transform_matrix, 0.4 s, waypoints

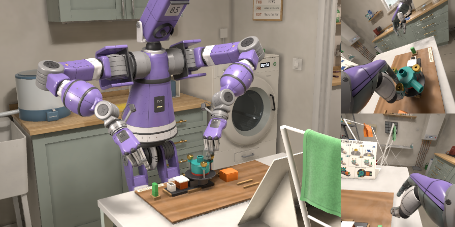R 477 -298 164, 13 45 -88, 96 -27 0, 20, tips 15 23 125, 15 71 126, 7 43 74, -10 41 65. L 436 -3 124, 0 0 -100, -57 82 0, 10, tips 15 -30 124, 15 -65 125, 7 -45 63, -10 -42 56. Base. Camera 1665 -889 665, -84 49 -24, 51 86 -3
right matrix: 0.238 0.963 0.129 0.477 0.849 -0.271 0.453 -0.298 0.471 0.002 -0.882 0.164; gripper: 0.020; thumb: 0.015 0.023 0.125; index: 0.015 0.071 0.126; middle: 0.007 0.043 0.074; ring: -0.010 0.041 0.065
left matrix: -0.822 -0.569 -0.002 0.436 -0.569 0.822 0.002 -0.003 0.001 0.003 -1.000 0.124; gripper: 0.010; thumb: 0.015 -0.030 0.124; index: 0.015 -0.065 0.125; middle: 0.007 -0.045 0.063; ring: -0.010 -0.042 0.056
base: 0.000 0.000 0.000

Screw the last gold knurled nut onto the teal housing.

right matrix: 0.238 0.963 0.130 0.477 0.849 -0.271 0.453 -0.299 0.472 0.002 -0.882 0.165; gripper: 0.019; index: 0.015 0.070 0.126; middle: 0.007 0.043 0.073
left matrix: -0.945 -0.327 -0.001 0.437 -0.327 0.945 0.000 -0.004 0.000 0.000 -1.000 0.124; gripper: 0.000; thumb: 0.016 -0.041 0.121; index: 0.017 -0.053 0.122
